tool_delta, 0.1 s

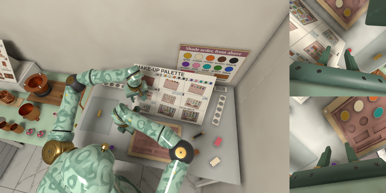R -132 861 311, 1 100 0, 85 -1 -52, 40. L -80 791 463, 0 100 0, -96 0 -29, 40. Base. Camera 935, -4 86 52, 100 5 0

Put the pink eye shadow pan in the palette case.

R491474499501499504500 L501500500500500500500 B500500500
